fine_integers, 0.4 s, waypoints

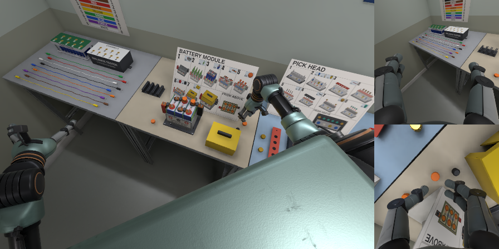R 440 -503 78, -1 0 -100, -13 99 1, 31, tips 0 -25 145, 12 24 147, -12 23 147. L 530 281 349, 93 4 -37, -5 -97 -25, 126, tips 0 75 145, 12 -74 147, -12 -74 147. Base. Camera 115 -28 801, 47 -20 -86, -39 -92 0
43980,-50297,7765,1976,-31304,-79,3108,0,-2452,14547,1152,2389,14669,-1151,2344,14653,52993,28106,34893,-24423,2808,-16494,12610,0,7513,14545,1151,-7407,14654,-1152,-7407,14654,0,0,0

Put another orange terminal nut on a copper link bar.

43505,-51124,6427,4150,-31132,70,3112,0,-2460,14544,1152,2370,14677,-1151,2389,14638,53015,28145,34868,-24424,2800,-16492,12610,0,7516,14543,1152,-7410,14652,-1151,-7410,14652,-7,1,1
